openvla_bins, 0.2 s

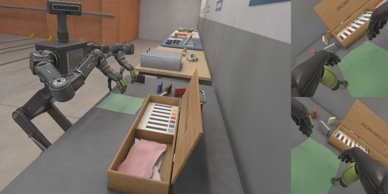R -167 -45 1172, -2 88 48, 98 11 -16, 64, tips 15 8 125, 22 86 126, 4 86 125, -13 86 121, -28 88 109. L -123 -107 1320, -9 95 29, -94 -18 30, 63, tips 15 -8 125, 21 -86 125, 4 -86 125, -13 -86 122, -28 -89 109. Base. Camera 1357, 7 -92 -39

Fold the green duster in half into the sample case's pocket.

126 143 134 128 128 128 170 128 128 128 128 128 128 128 128 128 128 128 128 128 128 128 127 143 134 128 128 128 168 128 128 128 128 128 128 128 128 128 128 128 128 128 128 128 128 128 128
